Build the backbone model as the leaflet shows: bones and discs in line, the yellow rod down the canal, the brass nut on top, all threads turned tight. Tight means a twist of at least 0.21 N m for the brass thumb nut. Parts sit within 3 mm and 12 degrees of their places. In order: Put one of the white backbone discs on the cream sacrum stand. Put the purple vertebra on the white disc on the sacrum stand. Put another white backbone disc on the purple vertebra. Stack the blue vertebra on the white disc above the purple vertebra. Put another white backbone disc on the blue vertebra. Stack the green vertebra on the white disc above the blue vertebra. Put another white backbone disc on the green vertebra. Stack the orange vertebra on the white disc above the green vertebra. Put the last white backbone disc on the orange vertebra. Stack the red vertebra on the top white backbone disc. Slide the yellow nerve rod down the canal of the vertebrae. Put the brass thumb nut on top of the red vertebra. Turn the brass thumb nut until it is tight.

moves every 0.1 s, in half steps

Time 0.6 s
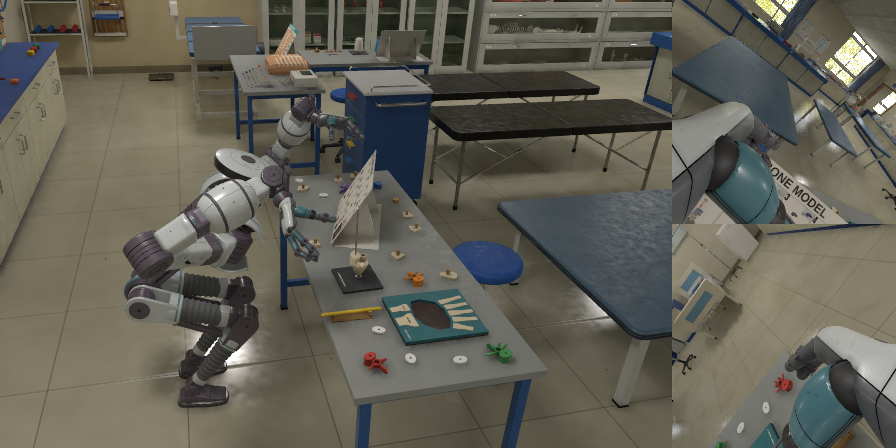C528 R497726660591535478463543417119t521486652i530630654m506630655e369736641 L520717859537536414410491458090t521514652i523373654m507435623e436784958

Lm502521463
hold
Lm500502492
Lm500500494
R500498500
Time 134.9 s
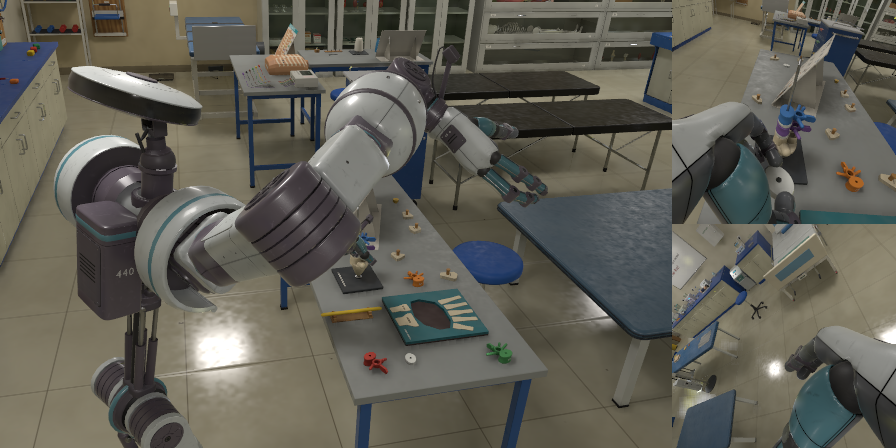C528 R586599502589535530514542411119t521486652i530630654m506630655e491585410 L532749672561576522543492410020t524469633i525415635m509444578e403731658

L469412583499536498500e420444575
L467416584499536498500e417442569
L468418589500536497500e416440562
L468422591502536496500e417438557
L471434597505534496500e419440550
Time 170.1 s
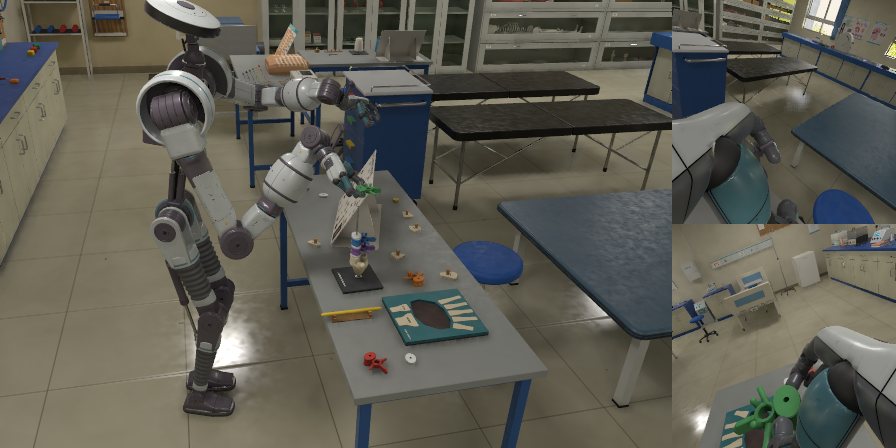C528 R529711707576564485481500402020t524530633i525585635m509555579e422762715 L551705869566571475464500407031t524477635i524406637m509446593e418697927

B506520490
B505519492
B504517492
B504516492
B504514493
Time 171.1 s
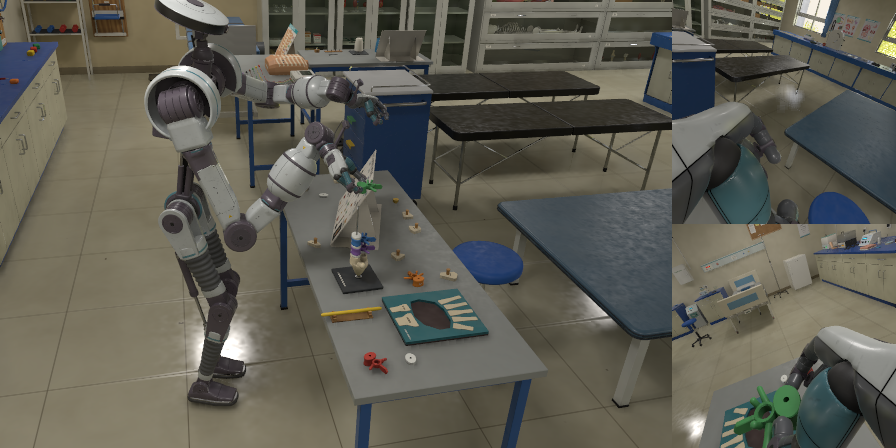C528 R530710714575564482476500403020t524530633i525585635m509555579e423762728 L559705876565571472460500408031t524477635i524406637m509446593e430697939

B501505498
B501503499
hold
hold
hold
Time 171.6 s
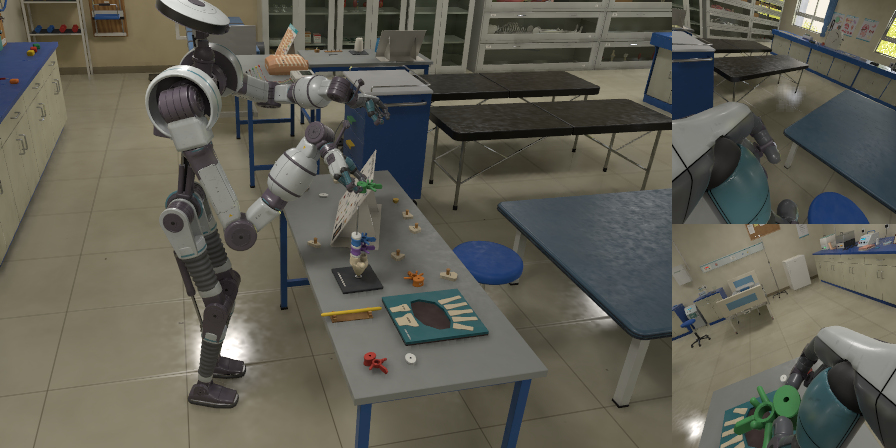C528 R530711715575564481476500403020t524530633i525585635m509555579e424762729 L560705876565571471460500409031t524477635i524406637m509446593e431697940

hold
hold
hold
R498516507500498500500
R495534512500496500500
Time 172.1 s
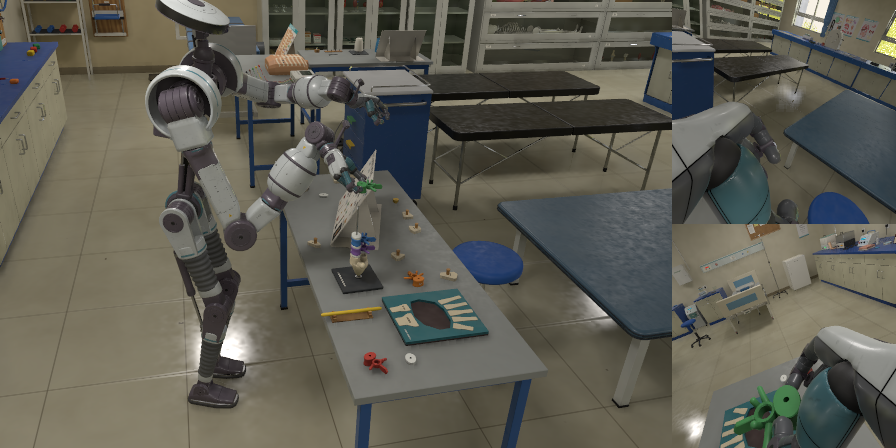C528 R530711715575564481476500403020t524530633i525585635m509555579e423762729 L560705876565571472460500409031t524477635i524406637m509446593e431697940

R490548519502496499500
R489546520502496499500e455516500
R495542518502496499500
R501532510
R504518505500498500500
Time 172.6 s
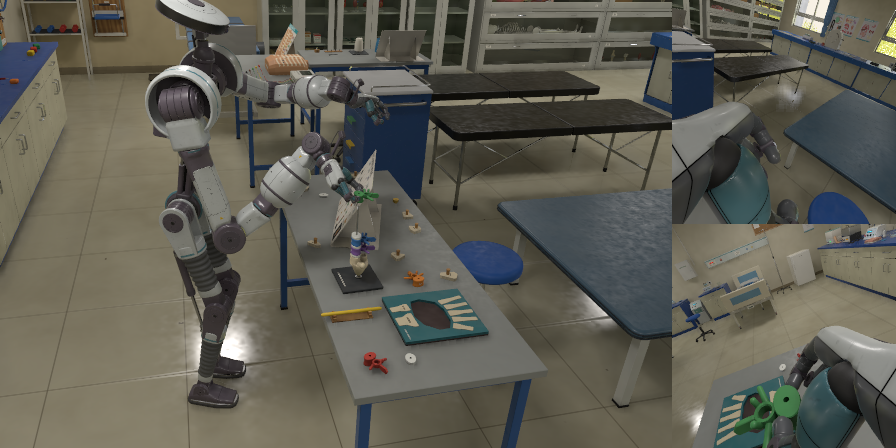C528 R529722720576563484479501402020t524530633i525585635m509555579e413765729 L560705876565571472460500409031t524477635i524406637m509446593e431697940

hold
R500502500
hold
hold
R485498495
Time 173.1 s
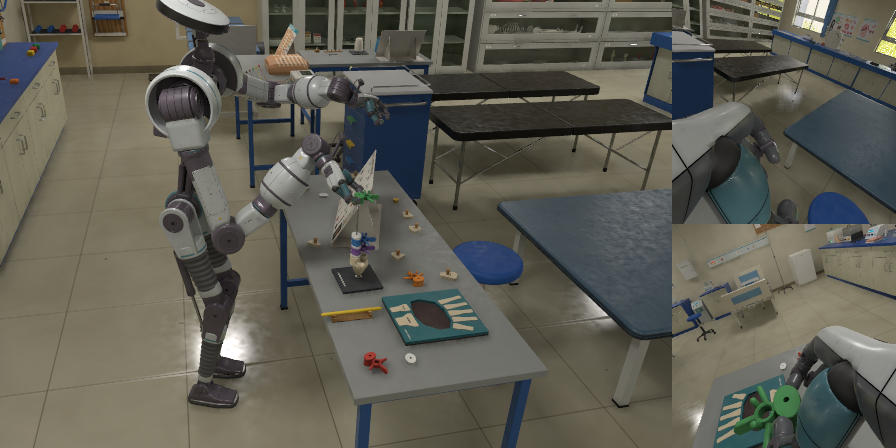C528 R529723720576563485480501402020t524530633i525585635m509555579e412765729 L560705876565571472460500409031t524477635i524406637m509446593e431697940

R470498489
R454498484e464508483
R446496481e460508479
R443496480e456508480
R446496481e457508484
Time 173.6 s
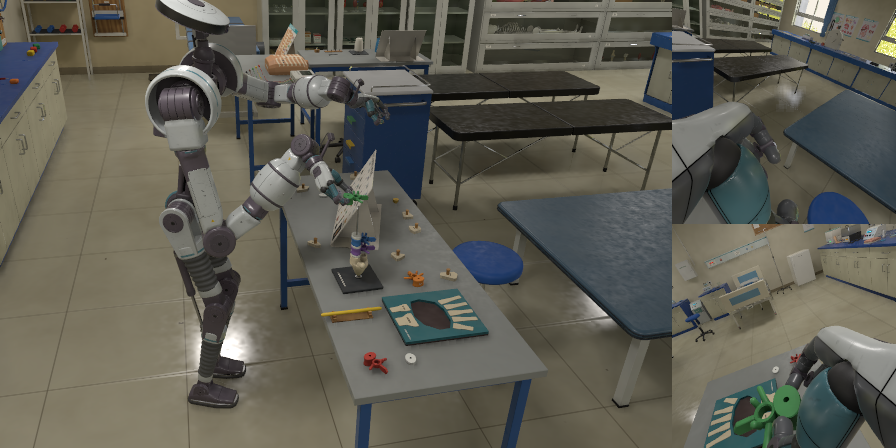C528 R520722717576563485480501402020t524530633i525585635m509555579e404767726 L560705876565571471459500409031t524477635i524406637m509446593e431697940

R454496484e464506486
R461498486e468504488
R470498489e474502491
R477498491e481502493
R485500495
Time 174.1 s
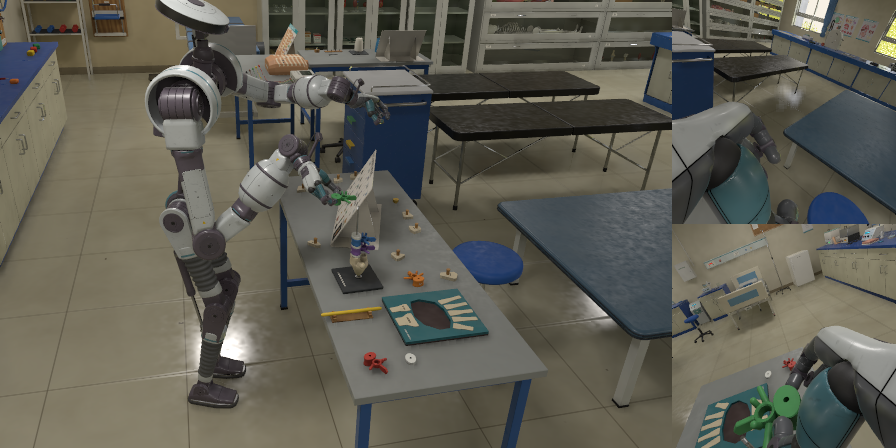C528 R509721713576563485480501402020t524530633i525585635m509555579e396768723 L560704876565571472459500409031t524477635i524406637m509446593e431697940

hold
hold
hold
hold
R515500502
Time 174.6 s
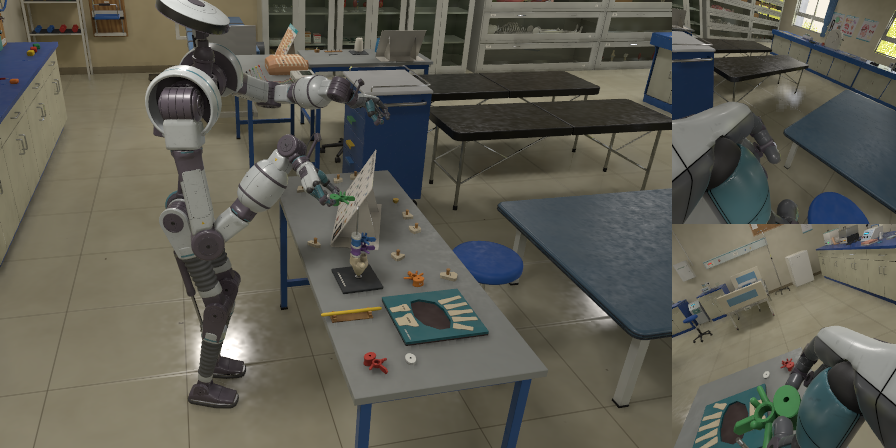C528 R508722713576564485479501402020t524530633i525585635m509555579e395768723 L560705876565571472460500409031t524477635i524406637m509446593e431697940

R534500505
R552500511e543494510
R559502513e549492510
R560502511e549492510
R553504509e542492511
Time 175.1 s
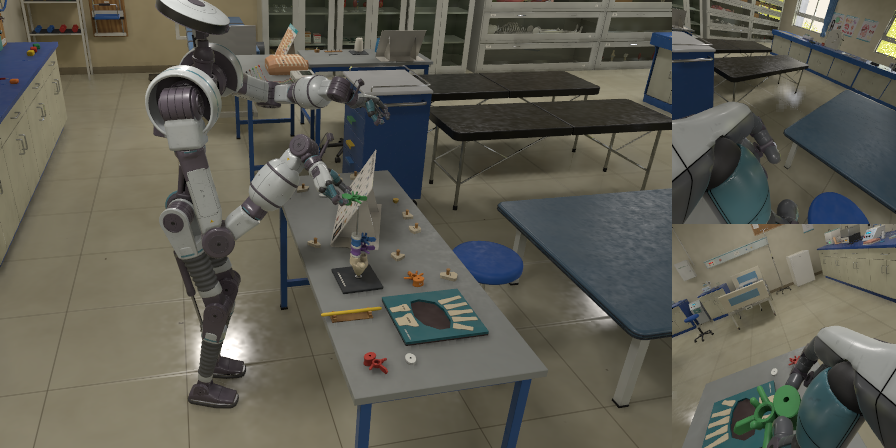C528 R520722715576564484479501402020t524530633i525585635m509555579e405767725 L560705876565571472460500409031t524477635i524406637m509446593e431697940

R543504507e532492509
R535506507500500500500e525494507
R527510506e514496504
R518512505
R510506502499500498500
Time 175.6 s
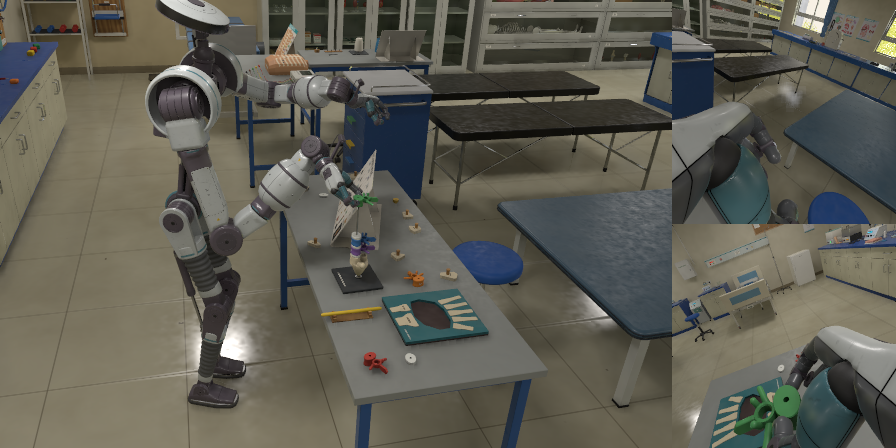C528 R529724716575564484479500402020t524530633i525585635m509555579e411765727 L560705876565571472460500409031t524477635i524406637m509446593e431697940

hold
hold
hold
hold
hold
R498504501
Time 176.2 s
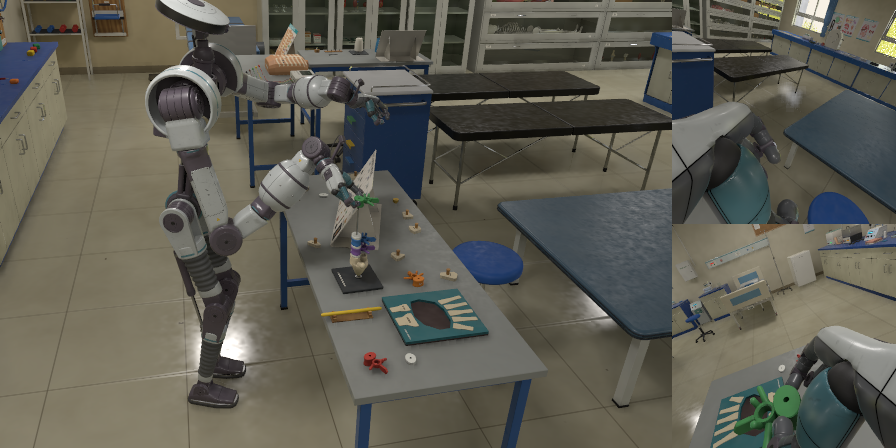C528 R529724716576564484479500402020t524530633i525585635m509555579e411766727 L560705876565571472460500409031t524477635i524406637m509446593e431697940

R497506503
R497510503500502500500
R498508501
R501510502
R501508502
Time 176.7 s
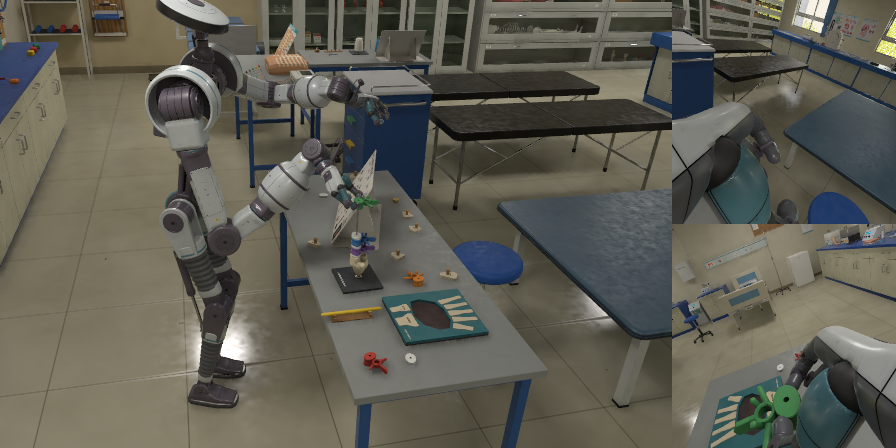C528 R529727717575564483478500402020t524530633i525585635m509555579e409766727 L560705876565571472460500409031t524477635i524406637m509446593e431697940

hold
hold
hold
R499510498501500502500
R499520498
R499532498
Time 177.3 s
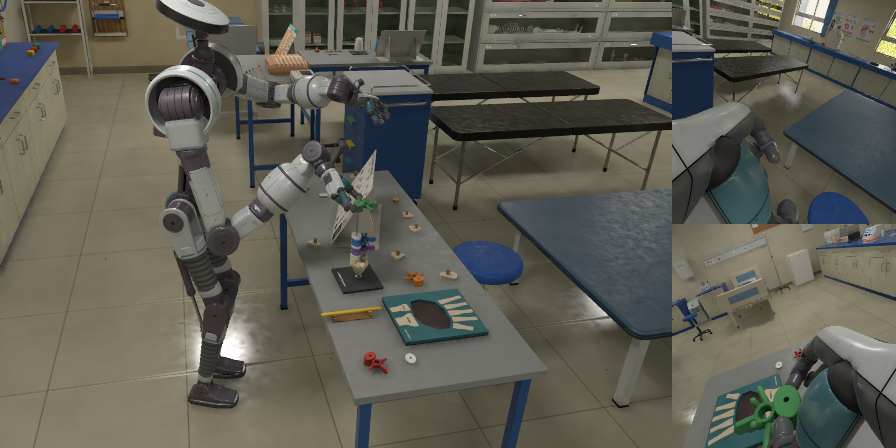C528 R528729717575564484478500402020t524530633i525585635m509555579e408766728 L560705876565571472460500409031t524477635i524406637m509446593e431697940

R499540498e475506490
R500546500
R500548500
R500546500500498500500
R500548500
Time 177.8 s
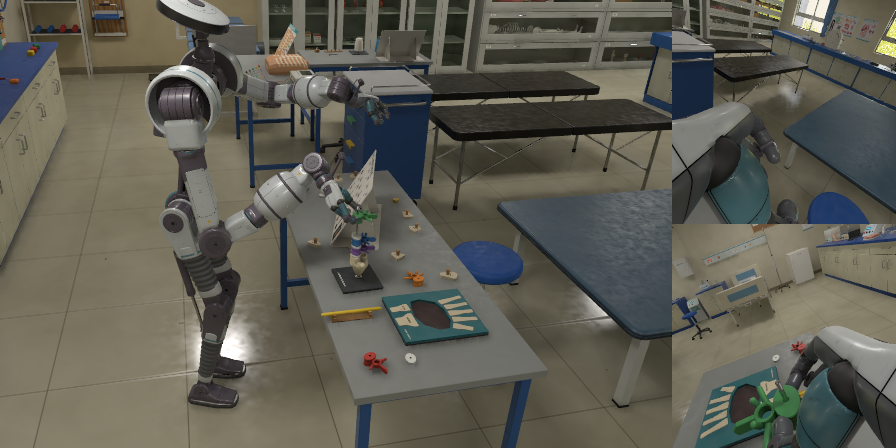C528 R529741717575564484479500402020t524530633i525585635m509555579e401768727 L560705876565571472460500409031t524477635i524406637m509446593e431697940

R497548500e474504491
R498544501e478502490
R500538500e484500482
R500532500500500500500e489498475
R499526498e495498467
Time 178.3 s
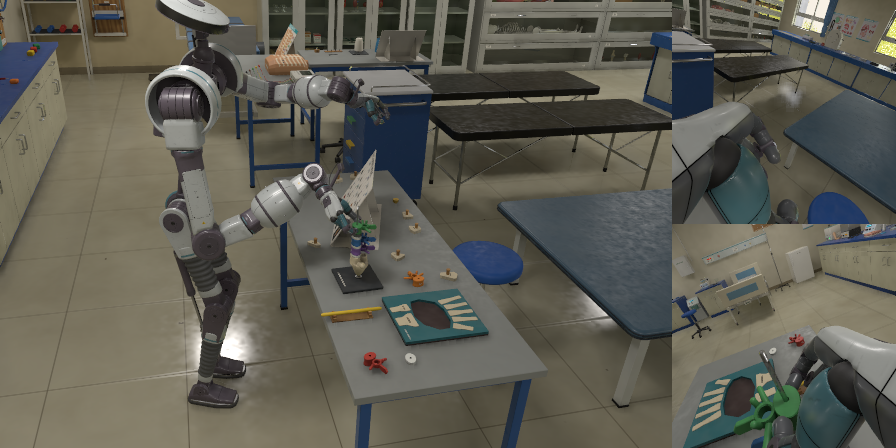C528 R528751717575564484479500402020t524530633i525585635m509555579e396768723 L560705876565571472460500409031t524477635i524406637m509446593e431697940

R499520498e499496469
R500510500e501498480
hold
hold
R500500500
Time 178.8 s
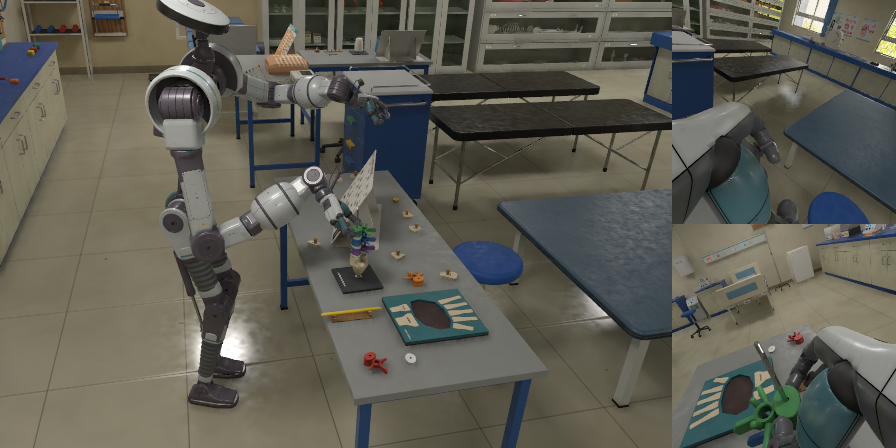C528 R528753717575564484479500402020t524530633i525585635m509555579e396768719 L560705876565571472460500409031t524477635i524406637m509446593e431697940

hold
Rt500503499i501496499
Rt501500500i500499500
R500498500t500499500i500501500
Rt500499500
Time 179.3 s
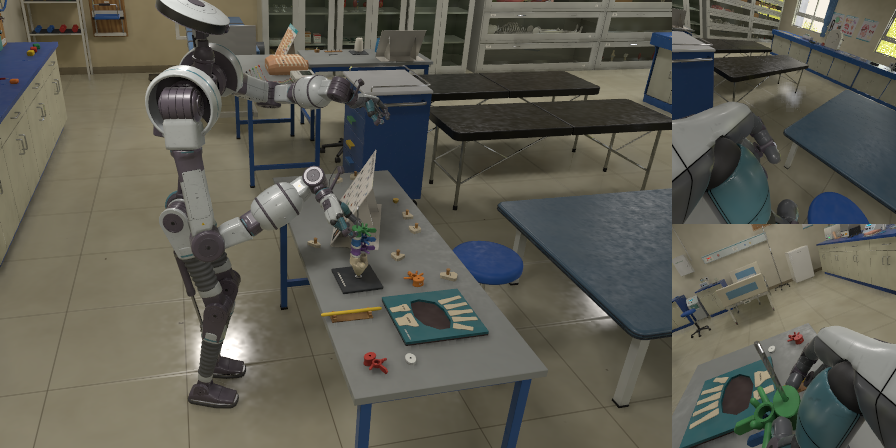C528 R528753717575564484479500402022t525529634i525587636m509555579e396768719 L560705876565571472460500409031t524477635i524406637m509446593e431697940

Rt500499500i500501500
Rt500498500
Rt500494501i500505499m500500501
Rt498492503i499508501m500499507
Rt499495502i499506501m500498509
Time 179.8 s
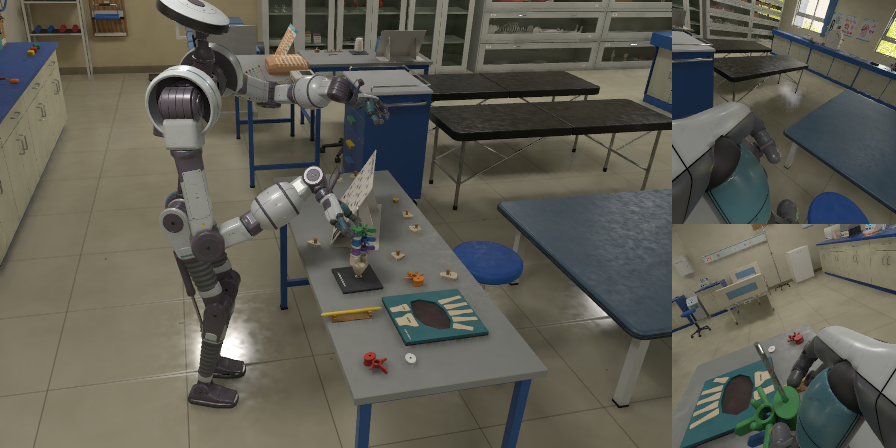C528 R528753717575564484479500402029t524523635i525591636m509555581e396768719 L560705876565571472460500409031t524477635i524406637m509446593e431697940

Rt500499500m500499509
R497498500500498500500m500500507
R492494499500492500500m500501505
R487490501500488500500e481498469
R482486500500484500500e481494453
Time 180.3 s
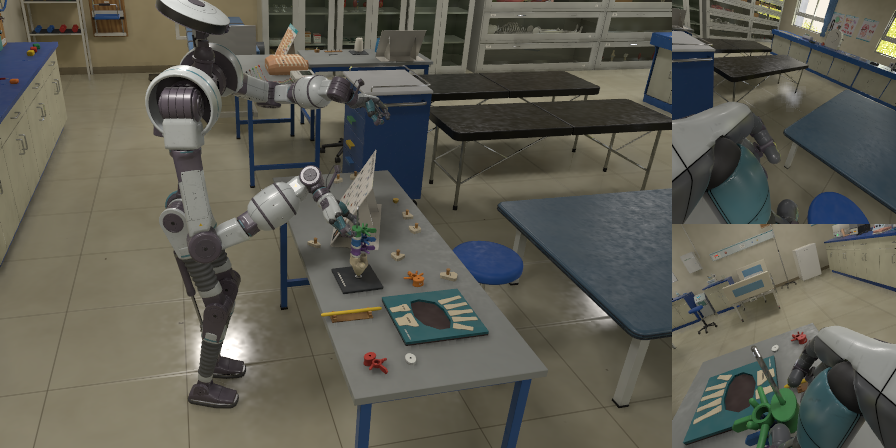C528 R527752717576564487483500401032t524522635i524594637m509554592e394768716 L560705876565571471459500409031t524477635i524406637m509446593e431697940

R483486502500486500500e486494454
Re492496473
hold
hold
hold
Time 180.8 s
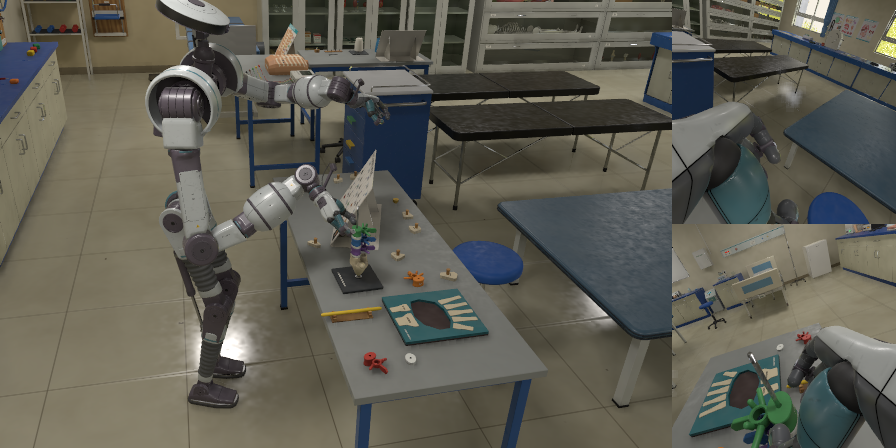C528 R525750717576564492489500401032t524522635i524594637m509554593e392767710 L560705876565571472460500409031t524477635i524406637m509446593e431697940

R481494503
R459488501
R440484489501498502500e450498480
R436484466504494502500e443492459
R458486428510488505500e448484431
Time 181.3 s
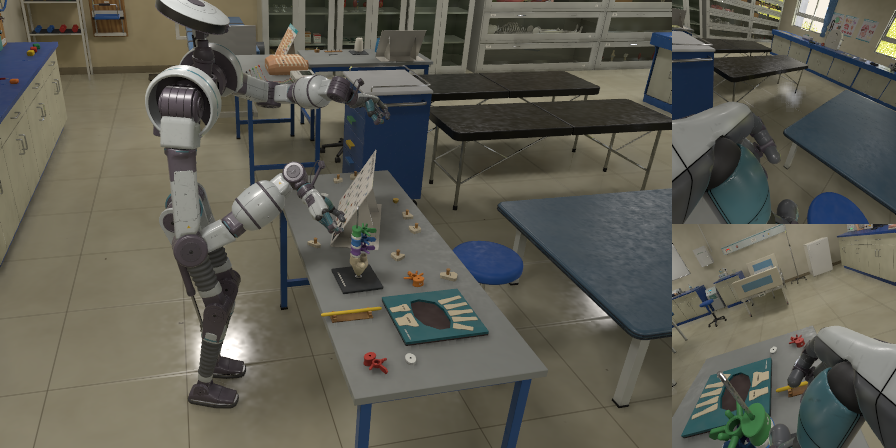C528 R513747714576565495492502400032t524522635i524594637m509554593e383767706 L560705876565571471459500409031t524477635i524406637m509446593e431697940

R486496396514482509500e459476411
R516496378514480509500e480466401
R528502377511480509500e488462404
R535506379509482508500e496462410
R539508381507484508500e500460415
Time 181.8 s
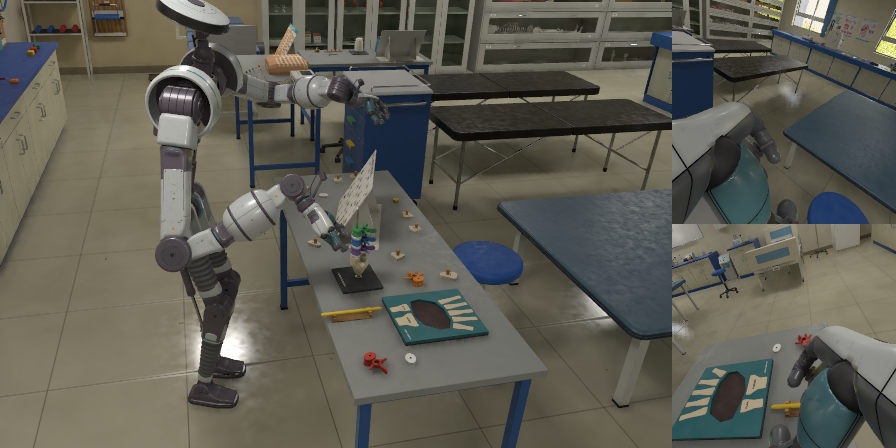C528 R518748685570570514508512401032t524522635i524594637m509554593e377759684 L560705876565571472459500409031t524477635i524406637m509446593e431697940

R542512381505484506500e501458419
R545512381503484503500e502456424
R542520381501486502500e499458429
R544522383500486500500e502458435
R545524384499486498500e505458442
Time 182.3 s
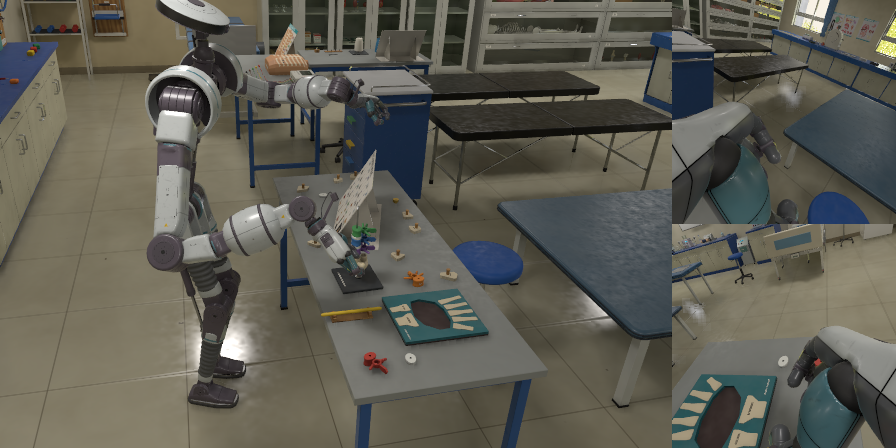C528 R528752657565572524520514403032t524522635i524594637m509554593e378748665 L560705876565571472460500409031t524477635i524406637m509446593e431697940

R545530387497486497500e509460447
R543538388496486498500
R544544390495486497500
R546546391495486494500
R544554395493486492500e525466465
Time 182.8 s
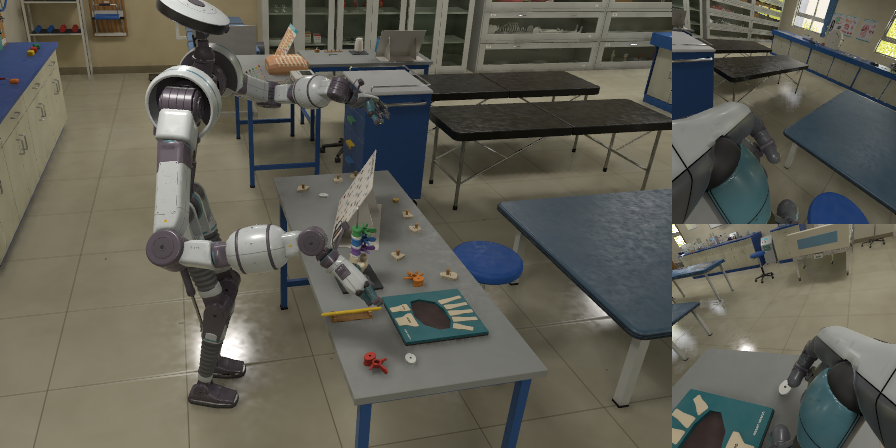C528 R538761633563571530532511406032t524522635i524594637m509554593e382739653 L560704876565571472460500409031t524477635i524406637m509446593e431697940

R545562400493486492500
R545568405493486492500
R544578414493488492500
R545582424493488492500
R544582438493490492500
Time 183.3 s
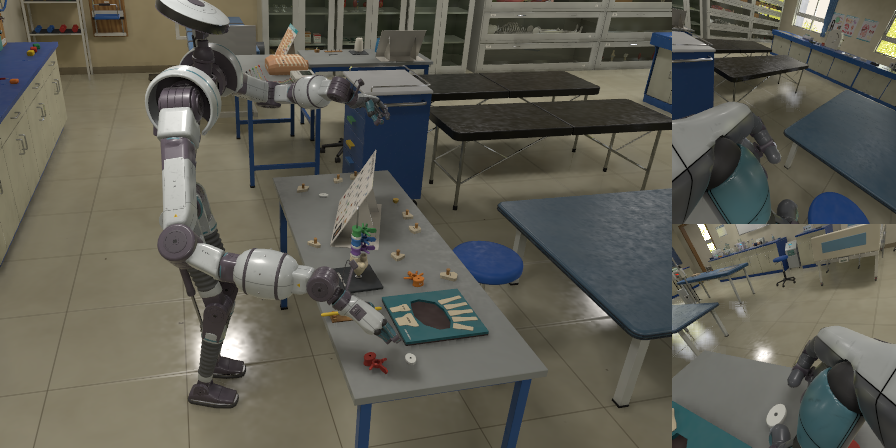C528 R550780609563569535545504411032t524522635i524594637m509554593e392731646 L560705876565571472460500409031t524477635i524406637m509446593e431697940

R540576452493492492500e563480493
R535570470e561488503
R531558481497498497500e557496511
R530546495e550504518
R524536503
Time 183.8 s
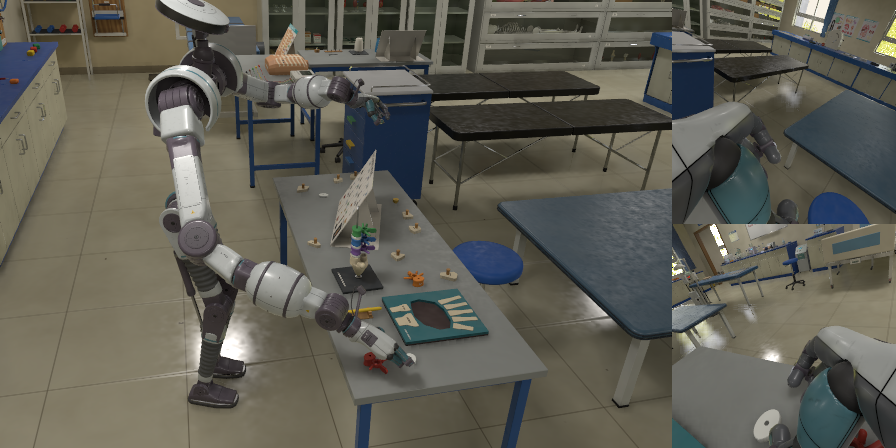C528 R558793603564568536549501413032t524522635i524594637m509554593e407728647 L560705876565571472460500409031t524477635i524406637m509446593e431697940

R515522505
hold
R500500497
hold
hold
hold
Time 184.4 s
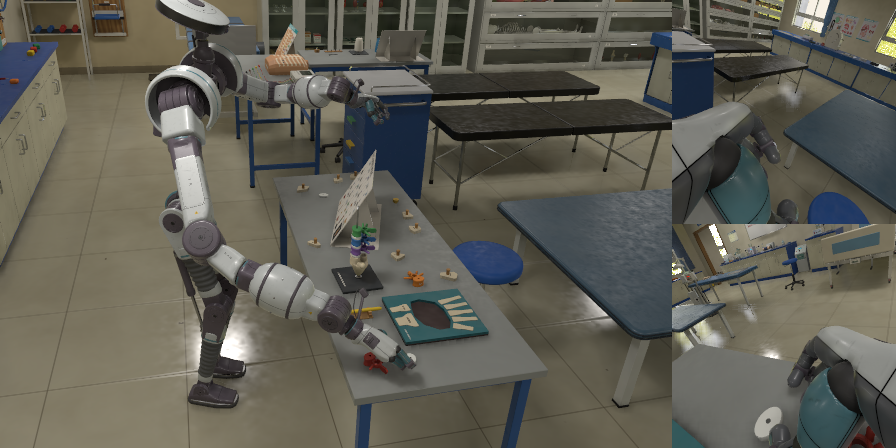C528 R560795604564568536548500412032t524522635i524594637m509554593e410728648 L560705876565571472460500409031t524477635i524406637m509446593e431697940

R508512506
R515522514
R523528520
R524526519
R524522516
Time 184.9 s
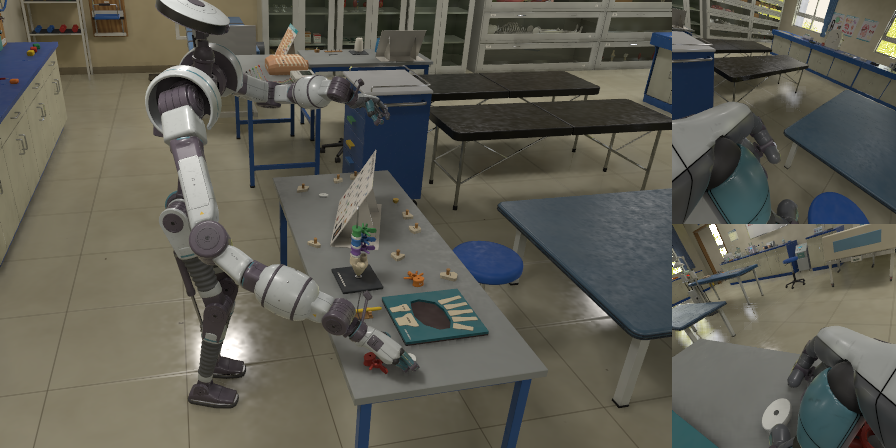C528 R563800606564568536548501413032t524522635i524594637m509554593e415730651 L560705876565571472460500409031t524477635i524406637m509446593e431697940

R520520514498502501500
R518514511
R512510508
R507506505
Ri500500501
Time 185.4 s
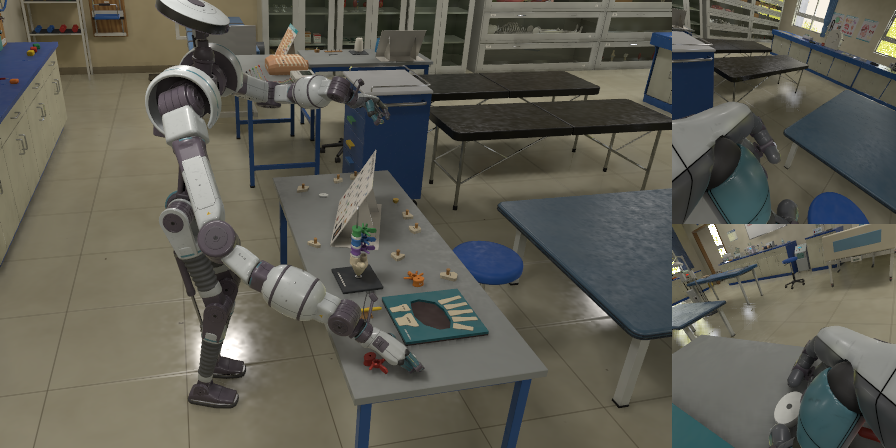C528 R567803609564568535548500412031t524522635i524594636m509554593e419731655 L560705876565571472460500409031t524477635i524406637m509446593e431697940

R502504499500500500500
hold
Ri499500501
Ri499501501
Rt500504498i500497499
R500502503t500506498i501496499
hold
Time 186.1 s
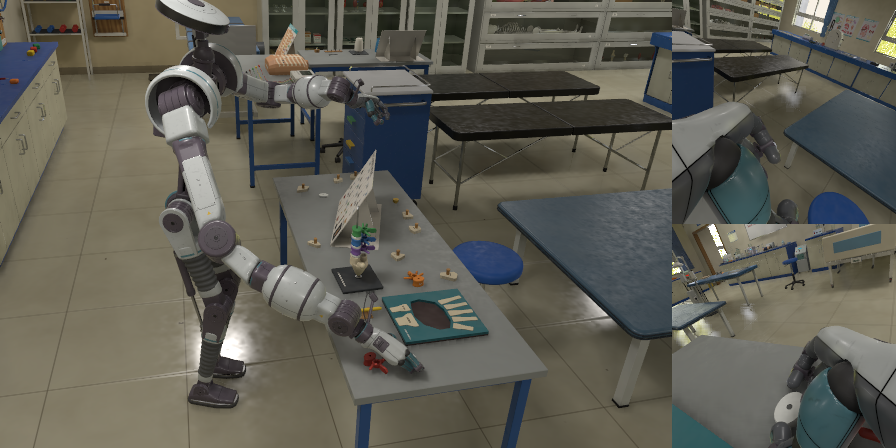C528 R568803609564568534548499412028t524524634i524592636m509554593e420731655 L560705876565571472460500409031t524477635i524406637m509446593e431697940

R500500500i500496500
Rt500503500i500495500
Rt500503500i500495500
Rt500501500i500498499
Ri500498499
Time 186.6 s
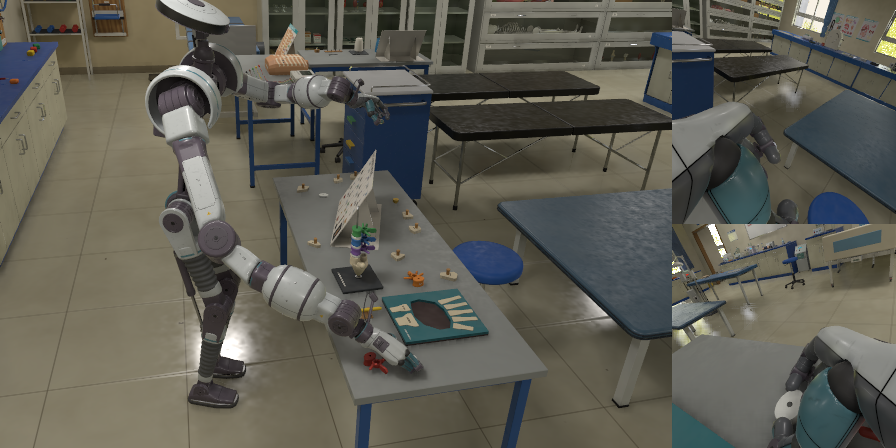C528 R567803609564569535548500412021t524529633i525586636m509554593e420731655 L560705876565571472460500409031t524477635i524406637m509446593e431697940

R500502500t501503499i501496498m500500497
Rt501505498i501494498m500499496
R500504500
Rt500506498i501493498m500500496
Rm500500496
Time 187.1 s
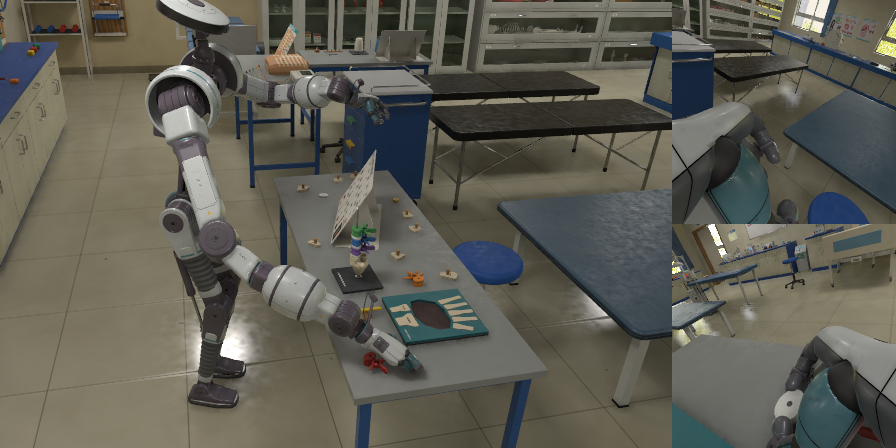C528 R568804609564569535548500412019t525530633i525585635m509554588e420731655 L560705876565571472460500409031t524477635i524406637m509446593e431697940

Rt500507498m500500496
Rm500500496
Rm500500496
Rm500500496
hold
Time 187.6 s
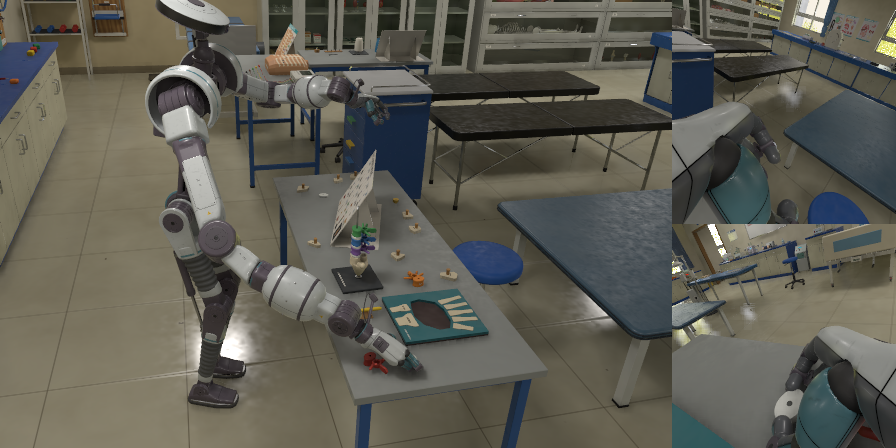C528 R567804609564569535548500412019t525530633i525585635m509554582e420731655 L560705876565571472460500409031t524477635i524406637m509446593e431697940

Rt499506498m500501497
R500498500
R503484497
R506464495t500505498m500501499
R513440494t500503499i501496499
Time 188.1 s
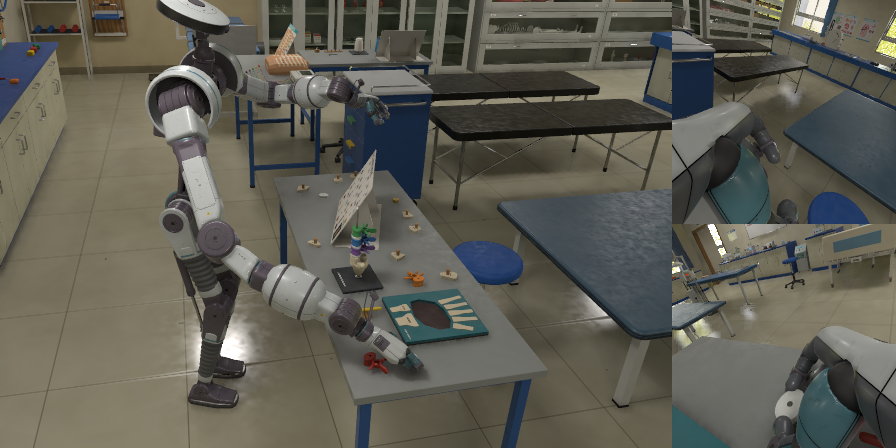C528 R568802609564569535548500412019t524530633i525585635m509555579e419731654 L560705876565571472460500409031t524477635i524406637m509446593e431697940

R517426498498500501500t500502499m500500501
R513416521495498504500m500500502
R501412547494498505500i500496499
R487414567493500504500i500495499m500500501
R476416576494500502500t500503498
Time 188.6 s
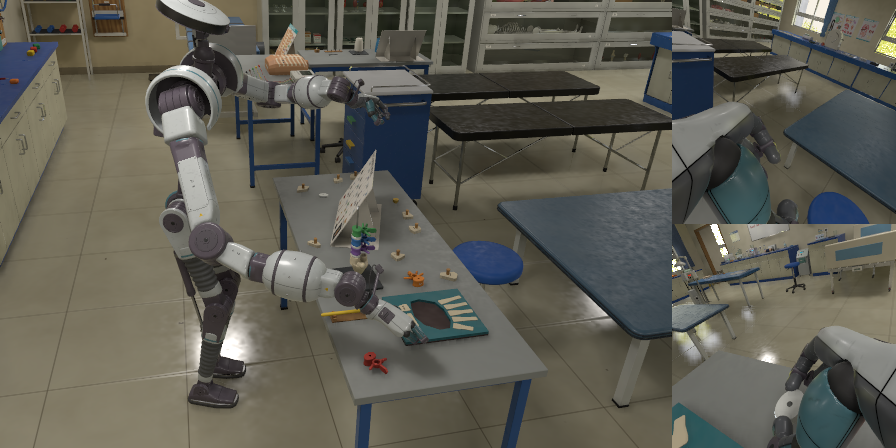C528 R570783614562571533548499412020t524530633i526585635m509556580e412733653 L560705876565571472460500409031t524477635i524406637m509446593e431697940

R469422583t500504498i501494498m500500499
R464426584500498503500t500505498i501493498
R463432585500496503500i501492497
R463432585t500506498m500500499e459504493
R461436587501494502500
